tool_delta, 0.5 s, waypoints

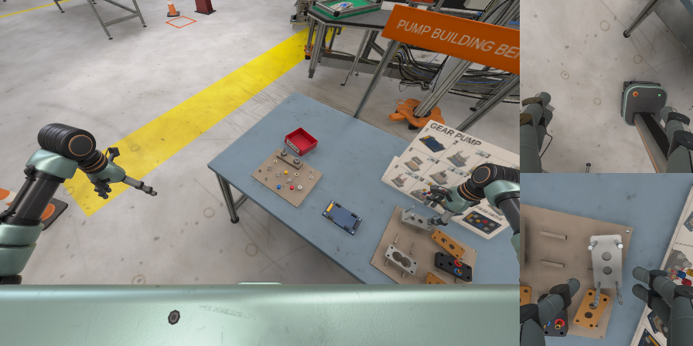R 629 672 274, 0 100 0, 42 1 91, 63, tips 0 -41 145, 12 39 146, -12 39 146. L -418 548 291, 0 100 0, 100 0 0, 126, tips 0 75 145, 12 -74 147, -12 -74 147. Base. Head 0 56. Camera 777, 0 83 55, 100 0 0

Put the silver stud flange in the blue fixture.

R500501579499500500501t500500500i500500500m500500500 L500500500500500500500 B500500500 E501500
